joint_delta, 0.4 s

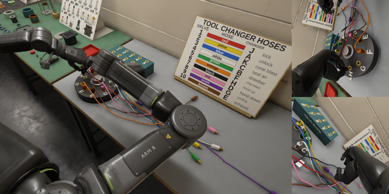R joints 92 26 -76 109 46 -104 71, 523 -81 122, 10 -17 -98, 99 -4 11, 14, tips 17 26 107, 17 68 108, 6 43 74, -10 40 66, -21 39 59. L joints 102 60 -91 113 78 -56 -7, 518 215 93, 28 22 -94, -54 84 3, 8, tips 15 -32 124, 24 -54 125, 6 -55 126, -10 -43 56, -22 -41 51. Torso joints 234. Base. Camera 53 -390 645, 60 33 -73, 49 -87 0

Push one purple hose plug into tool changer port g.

R402541520483485572563501t500500500i500500500m500500500r499500500l500500499 L500500500499501500500492t502482494i498508497m499510495r500501500l501501501 B500500500
